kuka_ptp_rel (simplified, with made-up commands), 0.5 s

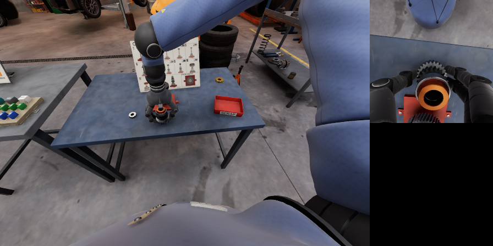R joints 118 13 -111 121 -62 16 101, 571 81 44, -1 2 -100, -10 99 2, 62, tips 0 -43 176, 15 41 178, -15 42 178. Torso joints 495. Base. Camera 134 -8 525, 63 -4 -77, -6 -100 0

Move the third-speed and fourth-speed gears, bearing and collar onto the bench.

PTP_REL {A1 -0.67, A2 -0.11, A3 -0.38, A4 -0.19, A5 0.11, A6 -0.72, A7 -0.22}
GRIP(46.8)
